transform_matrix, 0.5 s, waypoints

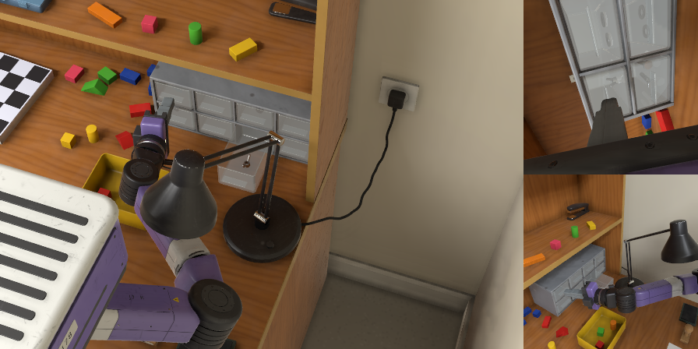R 962 -4 124, 96 19 -21, -20 -4 -98, 0. Camera -154 -639 1605, 55 20 -81, 34 -94 -1
matrix: 0.196 -0.202 0.960 0.962 -0.981 -0.040 0.191 -0.004 0.000 -0.979 -0.206 0.124; gripper: 0.000

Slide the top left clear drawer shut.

matrix: 0.177 -0.217 0.960 0.952 -0.984 -0.039 0.172 -0.015 0.000 -0.975 -0.220 0.126
